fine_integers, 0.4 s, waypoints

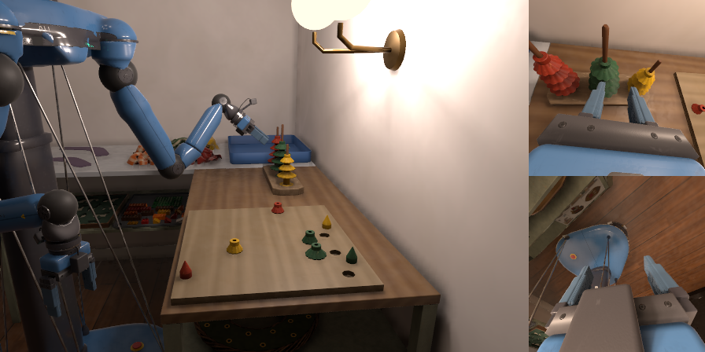R 202 -227 763, 0 0 -100, -8 -100 0, 94. L 464 585 991, 75 16 -64, 21 -98 0, 42. Base. Camera 794 -829 1276, -22 93 -29, 97 23 1
20172,-22723,76330,31352,-1317,-46,9400,46445,58518,99149,-27500,-2935,-12866,4153,0,0,0

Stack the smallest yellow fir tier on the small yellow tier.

20172,-22731,76345,31358,-1318,-45,9400,48023,43632,97216,-28611,712,-13415,4153,3,-14,-1
